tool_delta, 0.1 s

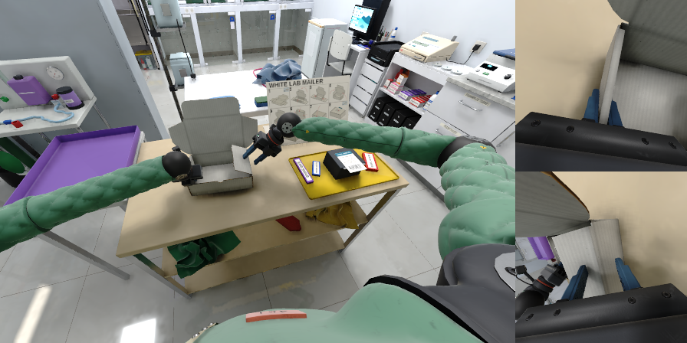R -27 538 568, -67 74 -5, 73 67 14, 50. L -272 603 514, -9 87 48, 98 0 18, 9. Base. Head -14 47. Camera 1444, 0 74 68, 100 0 0

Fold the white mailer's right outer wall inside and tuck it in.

R496492515486511498501 L493500515500506500498 B500500500
